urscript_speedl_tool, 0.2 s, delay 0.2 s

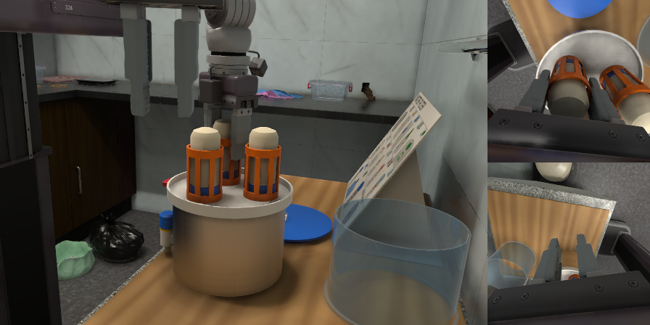R -64 47 350, 0 100 -1, -100 0 -4, 26. L -23 169 694, 0 100 1, 69 0 -73, 54. Base. Camera 375, 1 27 96, 100 -4 0

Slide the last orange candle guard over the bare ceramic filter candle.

speedl(in_tool([0.000, 0.000, 0.000, 0.00, 0.00, 0.00]), a=5) # right
rq_move(186) # right
speedl(in_tool([0.001, -0.004, 0.002, 0.00, 0.00, 0.00]), a=5) # left
rq_move(67) # left
set_base([0.000, 0.000, 0.00])
